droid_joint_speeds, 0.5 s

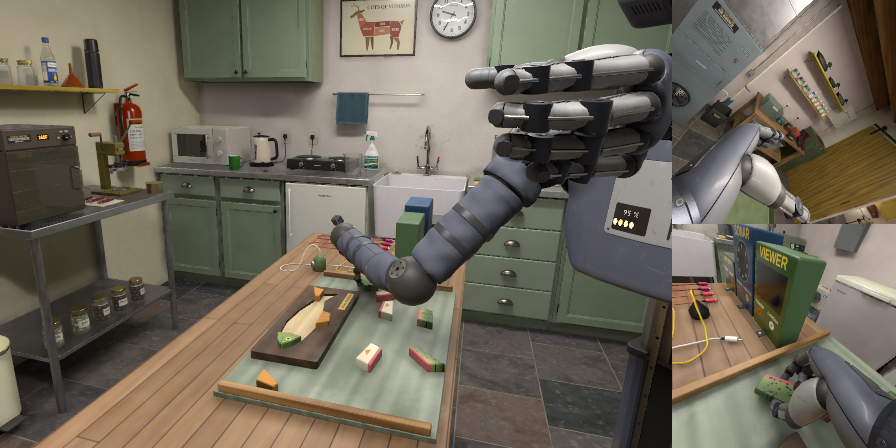R joints 40 14 96 85 -81 -74 103, 99 -702 861, -10 -40 -91, -98 20 2, 17, tips 15 25 124, 15 70 125, 6 44 70, -10 40 62, -21 39 56. L joints 57 14 -32 128 -2 -95 129, 572 78 1370, 77 -63 -1, -63 -77 12, 96, tips 15 12 123, 21 -106 124, 4 -106 125, -13 -107 122, -28 -104 102. Torso joints 774. Base. Camera 826 288 1358, -51 -82 -26, -85 53 1

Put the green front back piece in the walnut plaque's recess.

[0.07, -0.18, -0.13, 0.39, 0.14, 0.06, -0.50, 0.98, 0.000, 0.000, 0.000, 0.000, 0.000, 0.000, 0.000, 0.000, -0.007, 0.000, 0.002, -0.006, 0.000, 0.003, -0.005, 0.00, 0.00, 0.00, 0.00, 0.00, 0.00, 0.00, 0.00, 0.000, 0.000, 0.000, 0.000, 0.000, 0.000, 0.000, 0.000, 0.000, 0.000, 0.000, 0.000, 0.000, 0.000, 0.000, 0.000, 0.000, 0.000, 0.000]
